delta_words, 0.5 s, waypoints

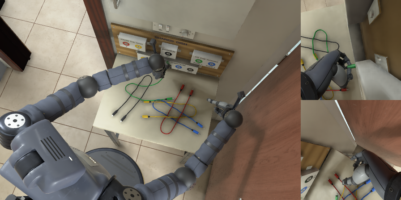R 309 1261 408, -55 60 58, 75 66 4, 50, tips 15 4 126, 18 93 127, 5 45 98, -11 45 100, -23 50 99. L 89 1280 595, 71 65 27, 68 -73 -1, 0, tips 12 -40 104, 18 -60 108, 7 -45 62, -10 -44 55, -22 -42 51. Base. Camera 1368, 0 95 31, 100 0 0

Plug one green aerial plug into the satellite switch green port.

R down 1 away 1 open 19t500489498i497510498m501499477r501495466l502488462 L left 1 down 1 away 3 tipaway 0t510475480i507531476m500500500r500500500l500500500 B500500500
